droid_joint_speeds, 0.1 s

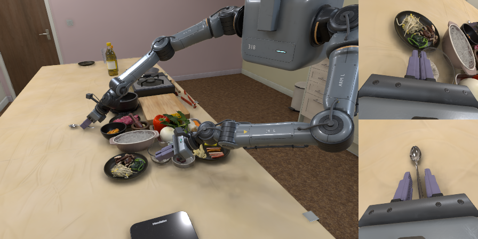R joints 66 42 -106 41 -18 -24 -50, 690 -603 19, 59 -49 -64, -64 -77 0, 30. L joints 43 24 -83 90 4 -31 -106, 553 -74 58, 67 -56 -49, -48 -83 28, 5. Torso joints 496. Base. Camera 908 584 580, -50 -74 -45, -82 57 -3

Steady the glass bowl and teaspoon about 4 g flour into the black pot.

[0.08, 0.10, 0.01, 0.17, -0.06, -0.06, -0.01, 0.68, -0.01, 0.00, 0.00, -0.02, 0.03, 0.04, 0.00, 1.00, 0.001, 0.000, 0.000, 0.00]
